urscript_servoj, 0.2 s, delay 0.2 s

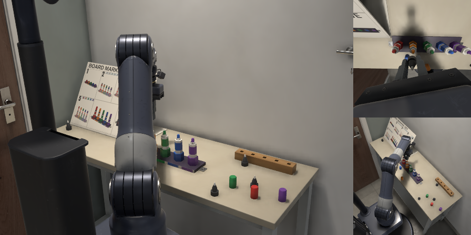R joints -36 40 59 0 81 -161, 492 319 160, -1 0 -100, 30 -95 0, 24. Torso joints 454. Base. Camera -554 -592 693, 75 56 -37, 59 -81 -3
servoj([-0.6327, 0.7005, 1.0303, 0.0061, 1.4215, -2.8184])
rq_move(199)
set_torso([0.454])
set_base([0.000, 0.000, 0.0000])

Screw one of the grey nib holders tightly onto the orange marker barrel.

servoj([-0.6183, 0.7332, 1.0403, 0.0045, 1.3805, -2.9113])
rq_move(255)
set_base([0.000, 0.000, -0.0001])
